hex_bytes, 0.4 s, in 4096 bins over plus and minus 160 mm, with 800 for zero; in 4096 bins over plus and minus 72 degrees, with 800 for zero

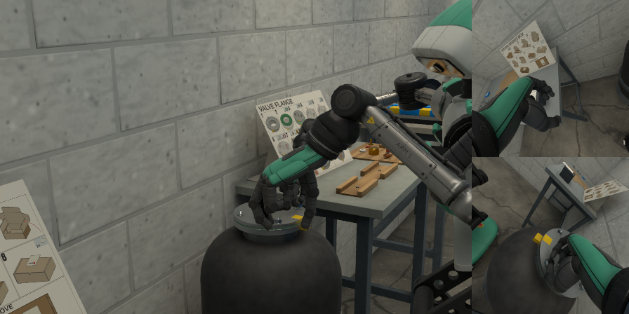R 160 534 1460, 0 100 -1, -50 -1 -86, 5, tips 16 34 106, 18 62 107, 7 45 62, -10 43 56, -22 41 51. L 74 336 851, 1 100 1, 98 -1 -18, 44, tips 15 -17 125, 24 -76 125, 6 -77 125, -10 -40 66, -22 -39 60. Base. Camera 567, -1 26 97, 100 3 0

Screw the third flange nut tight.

80180D7EF80580E64AF117E57AD8197F08518178008008008008008008008008008008008008008008008A4800800800800800800800800800800800800800800800800800800
